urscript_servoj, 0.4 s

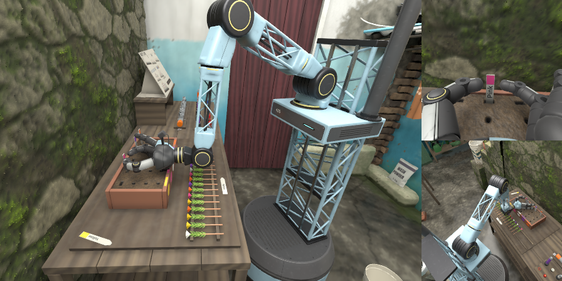R joints -6 60 5 113 24 -83 84, 869 26 139, 96 -27 -5, -27 -96 -1, 32, tips 0 -29 158, 30 124 157, 0 26 160, -30 124 157. Torso joints 550. Camera 812 753 553, -31 -84 -44, -94 33 4
servoj([-0.1094, 1.0429, 0.0815, 1.9808, 0.4251, -1.4429, 1.4645])
rq_move(201)
set_thumb([0.000, -0.029, 0.158])
set_index([0.030, 0.124, 0.157])
set_middle([0.000, 0.026, 0.160])
set_ring([-0.030, 0.124, 0.157])
set_torso([0.550])

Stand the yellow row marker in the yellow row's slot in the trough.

servoj([-0.1707, 0.9489, 0.1204, 2.0180, 0.5102, -1.3600, 1.3823])
set_middle([0.000, 0.027, 0.160])
set_ring([-0.030, 0.125, 0.158])
